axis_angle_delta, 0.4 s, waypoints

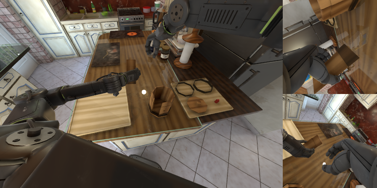R 555 111 364, -4 4 -100, 61 79 1, 24, tips 13 21 104, 20 57 105, 5 58 105, -8 34 55, -18 33 50. L 543 224 221, 82 44 -37, -43 89 12, 49, tips 13 -7 104, 18 -68 105, 3 -69 105, -10 -70 102, -23 -65 91. Base. Head 18 52. Camera 126 25 610, 58 19 -79, 31 -95 0

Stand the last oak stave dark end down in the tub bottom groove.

right position: 3.8 2.9 -0.2; rotation: -0.01 0.02 -1.00 20.2; gripper: 2.4; thumb: -0.1 0.0 0.0; index: 0.0 0.1 0.0; middle: 0.0 0.0 0.0; ring: 0.0 0.0 0.0; little: 0.0 0.0 0.0
left position: 3.7 -7.2 2.2; rotation: 0.35 -0.93 0.08 20.3; gripper: 3.4; thumb: 0.0 -1.2 -0.1; index: 0.0 0.8 -0.1; middle: 0.0 0.4 0.0; ring: 0.0 0.1 0.0; little: 0.0 0.0 0.0
base: 0.0 0.0 0.0
head: -0.1 -0.1
